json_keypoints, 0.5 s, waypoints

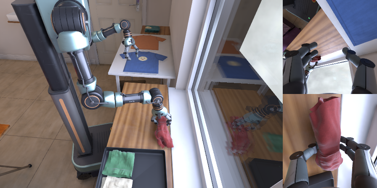R 462 -308 55, 25 -4 -97, 92 -30 25, 45, tips 0 -32 146, 12 31 147, -12 31 147. L 388 217 242, 14 -37 -92, 87 49 -7, 65, tips 0 42 145, 12 -40 146, -12 -40 146. Base. Camera 176 -884 846, 19 73 -66, 97 -24 1
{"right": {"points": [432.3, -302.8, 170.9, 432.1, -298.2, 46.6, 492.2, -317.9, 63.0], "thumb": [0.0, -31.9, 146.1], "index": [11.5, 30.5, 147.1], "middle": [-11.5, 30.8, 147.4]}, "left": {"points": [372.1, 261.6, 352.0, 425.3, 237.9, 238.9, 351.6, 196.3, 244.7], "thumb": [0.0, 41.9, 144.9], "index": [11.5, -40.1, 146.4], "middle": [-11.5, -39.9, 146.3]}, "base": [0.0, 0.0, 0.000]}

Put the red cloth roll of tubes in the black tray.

{"right": {"points": [359.1, -296.7, 193.0, 428.7, -315.1, 93.7, 460.8, -326.3, 131.2], "thumb": [0.0, -19.9, 143.3], "index": [11.5, 21.3, 145.2], "middle": [-11.5, 21.2, 145.5]}, "left": {"points": [371.8, 261.5, 352.2, 425.0, 237.7, 239.1, 351.5, 196.2, 244.8], "thumb": [0.0, 41.7, 144.9], "index": [11.5, -40.0, 146.4], "middle": [-11.5, -39.9, 146.2]}, "base": [-0.1, 0.1, 0.000]}
